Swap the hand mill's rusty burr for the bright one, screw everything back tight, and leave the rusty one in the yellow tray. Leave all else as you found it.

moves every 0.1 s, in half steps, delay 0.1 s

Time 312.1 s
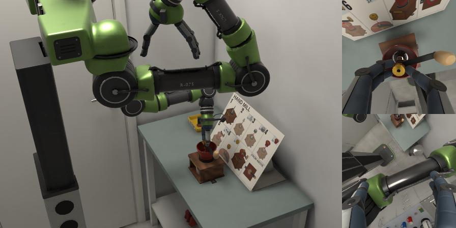C532 R496615521505600503598496482126t500425646i512574647m488574647e549634521 L532780641498600506522506403025t500523645i512481647m488480646e448715623

L499498498499354498500t500501500i500496500
L497498500499354498500m500498500
L498498501500354497500t500496500i500505500m500504500
L498498501500356497500
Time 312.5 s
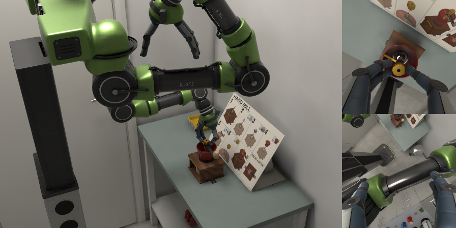C532 R496615521505600503598496482126t500425646i512574647m488574647e549634521 L532780641494600502590507458025t500522645i512480647m488479646e438719619

L500498500500364497500t500495500
L500498500500402497500t500501500i500506500m500505500
L500498500502452496500i500506500
L499500498500522497500t500495498i500503498m500503499
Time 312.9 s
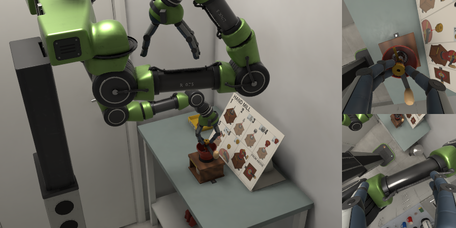C532 R496615521505600503598496482126t500425646i512574647m488574647e549634521 L532779642494600499600506506022t500522646i512484648m488482647e434720616

L498500497502580499500t500486496i500509496m500508497
L499500496500620500500t500479492i500514493m500514494
L499498496500640500500t500478491i500516493m500515494
L496498495497646500500
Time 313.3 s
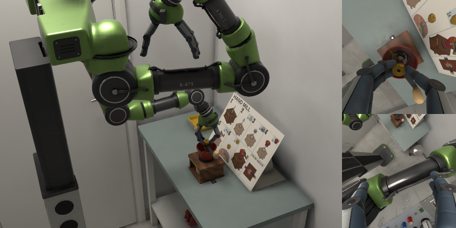C532 R496615521505600503598496482126t500425646i512574647m488574647e549634521 L532780641494600503590507456018t500519645i512485646m488483646e437720618

L496498495497648500500m500515494
L495498496497646500500
L495496496497646500500
L493496497497646500500
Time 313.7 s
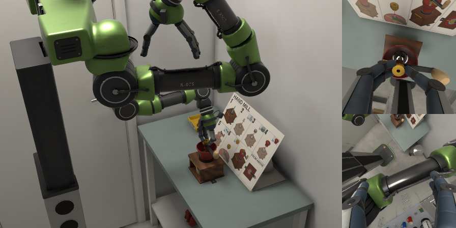C532 R496615521505600503598496482126t500425646i512574647m488574647e549634521 L532780641498600506530506405017t500519645i512485646m488483646e447716623

L493496497497638500500t500485494i500512496m500512496
L494496499498600501500t500495499i500504499m500504499
L494496499498548501500t500501500i500499500m500499500
L497498500498478501500t500502500i500498500m500498500
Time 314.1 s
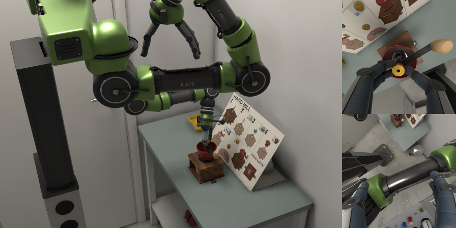C532 R496615521505600503598496482126t500425646i512574647m488574647e549634521 L532780641502600505470505405021t500520645i512483647m488481647e454713625

L497498500498420501500t500503500i500498500m500497500
L498498501500380500500t500503500i500498500
L500498500500360500500i500498499m500498500
L502498499499354498500t500500499
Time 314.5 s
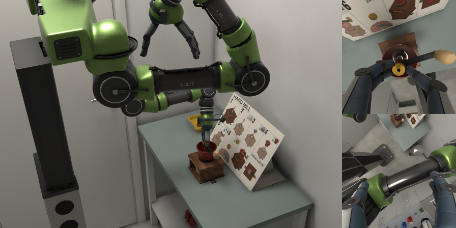C532 R496615521505600503598496482126t500425646i512574647m488574647e549634521 L531780641498600506530506405026t500523645i512481646m488479647e448716623

L502498499499352498500t500500499i500497500m500498500
L503498500499352498500t500501500i500497500
L501498502500352497500t500498501i500503500m500504500
L501496502500354497500i500504500m500505500
